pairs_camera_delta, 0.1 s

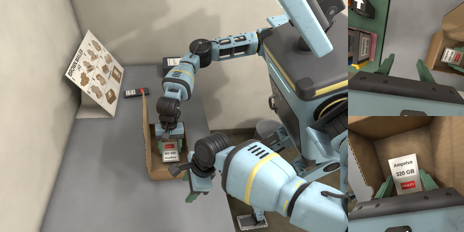R -16 142 928, 2 85 53, -100 6 -6, 69. L 43 225 684, -26 69 68, -10 -71 69, 60. Base. Camera 801, 0 -70 -72

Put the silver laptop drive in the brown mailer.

R: position x=-1 y=+11 z=+13 rotation rx=+0.0 ry=+0.0 rz=+0.2 grip=-10 | L: position x=+0 y=+0 z=-1 rotation rx=+0.1 ry=+0.0 rz=+0.0 | base forward=+0 left=+0 turn_left=+0.0
